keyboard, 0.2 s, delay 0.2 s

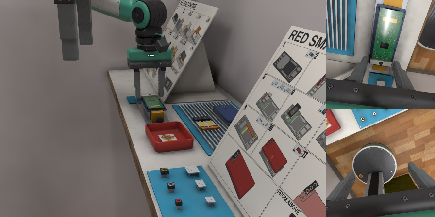R -124 99 576, 0 100 0, 2 0 -100, 110. L -37 308 1012, 0 100 0, -98 0 -21, 52. Camera 356, 0 33 94, 100 0 0

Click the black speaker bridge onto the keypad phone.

L> d4 r10 s3
